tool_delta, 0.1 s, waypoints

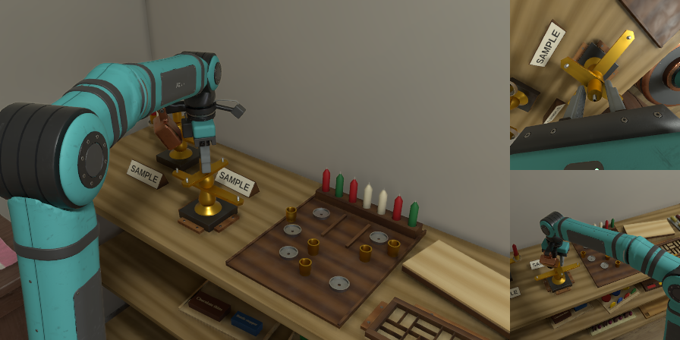R -127 632 1104, 0 100 0, 20 0 -98, 36. Camera 782, -1 51 86, 100 2 0

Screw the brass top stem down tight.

R500499500500500456500
